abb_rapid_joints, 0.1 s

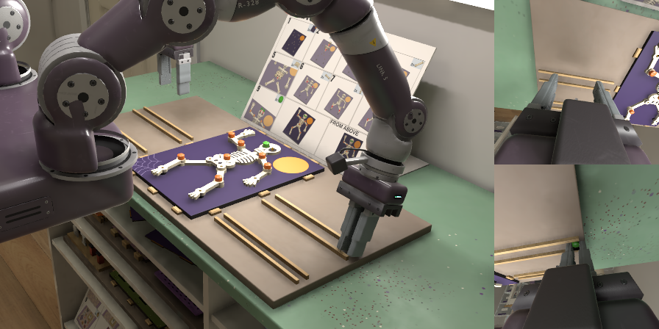R joints 21 52 16 78 -9 52 -15, 416 -359 35, -34 0 -94, 0 -100 0, 13. L joints 12 26 33 84 0 38 -12, 467 272 108, -1 0 -100, 0 -100 0, 70. Torso joints 708. Base. Camera -231 -925 610, 54 71 -46, 80 -60 2
T_ROB_R: MoveAbsJ [21.5,52.2,16.4,78.4,-9.4,51.8,-14.5], vmax, fine, tool0;
T_ROB_R: g_MoveTo 12.7;
T_ROB_L: MoveAbsJ [11.7,25.7,33.4,83.5,0.3,37.6,-12.0], vmax, fine, tool0;
T_ROB_L: g_MoveTo 70.0;
Set_torso [708.3];
Set_base [0.0,0.0,0.0];

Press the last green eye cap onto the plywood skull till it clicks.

T_ROB_R: MoveAbsJ [21.4,52.3,16.4,78.3,-9.4,51.9,-14.5], vmax, fine, tool0;
T_ROB_R: g_MoveTo 0.0;
Set_base [-0.1,0.0,0.0];
